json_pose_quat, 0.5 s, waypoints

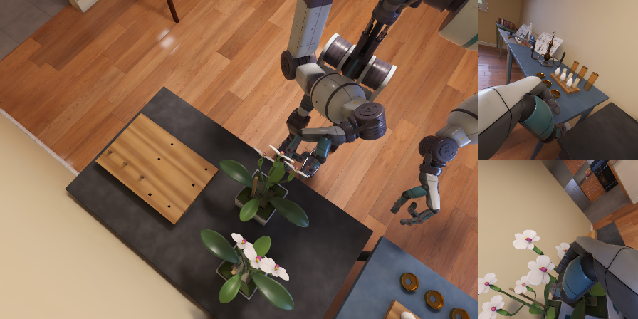R 500 46 359, 96 10 -24, 9 -99 -7, 12, tips 21 35 153, 23 81 155, 9 54 93. L 342 426 133, 74 -27 -62, -35 -94 -1, 12, tips 21 -35 153, 23 -81 155, 9 -54 93. Base. Camera 786 57 1147, -26 -19 -95, -59 81 0
{"right": {"position": [0.500, 0.046, 0.359], "rotation": [0.054, -0.788, -0.015, -0.613], "gripper": 0.012, "thumb": [0.021, 0.035, 0.153], "index": [0.023, 0.081, 0.155], "middle": [0.009, 0.054, 0.093]}, "left": {"position": [0.342, 0.426, 0.133], "rotation": [0.073, 0.884, -0.160, 0.432], "gripper": 0.012, "thumb": [0.021, -0.035, 0.153], "index": [0.023, -0.081, 0.155], "middle": [0.009, -0.054, 0.093]}, "base": [0.000, 0.000, 0.000]}

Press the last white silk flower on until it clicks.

{"right": {"position": [0.483, 0.057, 0.437], "rotation": [0.046, -0.746, -0.035, -0.664], "thumb": [0.022, 0.034, 0.153]}}
